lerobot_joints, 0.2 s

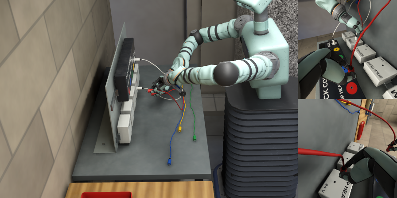R joints 65 42 -70 106 31 -48 7, 552 -10 87, 79 -4 -62, 5 100 0, 2, tips 12 29 104, 13 50 105, 6 38 53. L joints 108 77 -109 119 32 -19 21, 554 162 217, 78 6 -62, -7 100 0, 2, tips 15 -29 104, 13 -49 105, 6 -38 53. Torso joints 246. Base. Camera 419 1623 1117, 9 -83 -54, -100 -6 -7
{"right_j1.pos": 64.7, "right_j2.pos": 42.3, "right_j3.pos": -70.1, "right_j4.pos": 106.0, "right_j5.pos": 31.3, "right_j6.pos": -47.5, "right_j7.pos": 6.8, "right_grip.pos": 3, "right_thumb_x.pos": 12.5, "right_thumb_y.pos": 29.2, "right_thumb_z.pos": 103.9, "right_index_x.pos": 13.4, "right_index_y.pos": 50.0, "right_index_z.pos": 105.1, "right_middle_x.pos": 5.6, "right_middle_y.pos": 37.7, "right_middle_z.pos": 53.2, "left_j1.pos": 108.0, "left_j2.pos": 76.8, "left_j3.pos": -109.0, "left_j4.pos": 119.3, "left_j5.pos": 31.9, "left_j6.pos": -19.4, "left_j7.pos": 21.4, "left_grip.pos": 3, "left_thumb_x.pos": 15.2, "left_thumb_y.pos": -28.7, "left_thumb_z.pos": 104.0, "left_index_x.pos": 13.3, "left_index_y.pos": -49.4, "left_index_z.pos": 104.8, "left_middle_x.pos": 5.7, "left_middle_y.pos": -37.7, "left_middle_z.pos": 52.6, "t1.pos": 245.8, "forward.pos": 0.0, "left.pos": 0.0, "turn_left.pos": 0.0}

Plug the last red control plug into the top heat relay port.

{"right_j1.pos": 66.5, "right_j2.pos": 39.5, "right_j3.pos": -72.7, "right_j4.pos": 95.9, "right_j5.pos": 31.0, "right_j6.pos": -37.4, "right_j7.pos": 1.0, "right_grip.pos": 0, "right_thumb_x.pos": 16.5, "right_thumb_y.pos": 56.0, "right_thumb_z.pos": 91.3, "right_index_x.pos": 18.2, "right_index_y.pos": 23.7, "right_index_z.pos": 91.9, "right_middle_x.pos": 5.5, "right_middle_y.pos": 37.7, "right_middle_z.pos": 53.1, "left_j1.pos": 110.5, "left_j2.pos": 73.0, "left_j3.pos": -113.0, "left_j4.pos": 111.3, "left_j5.pos": 32.8, "left_j6.pos": -10.3, "left_j7.pos": 16.4, "left_grip.pos": 0, "left_thumb_x.pos": 16.6, "left_thumb_y.pos": -55.6, "left_thumb_z.pos": 91.0, "left_index_x.pos": 18.7, "left_index_y.pos": -23.4, "left_index_z.pos": 90.9, "left_middle_x.pos": 5.7, "left_middle_y.pos": -37.7, "left_middle_z.pos": 52.5, "t1.pos": 245.8, "forward.pos": 0.1, "left.pos": 0.0, "turn_left.pos": 0.0}
